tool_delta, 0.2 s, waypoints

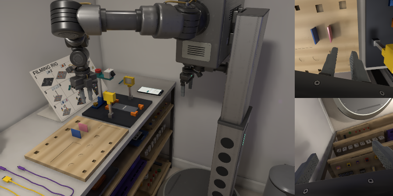R 234 677 1334, 0 100 0, -51 0 -86, 110. L -291 528 969, 1 100 0, 71 -1 71, 26. Base. Camera 703, -1 48 88, 100 2 0

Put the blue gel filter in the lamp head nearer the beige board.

R500500500 L488447525501500478500 B500500500
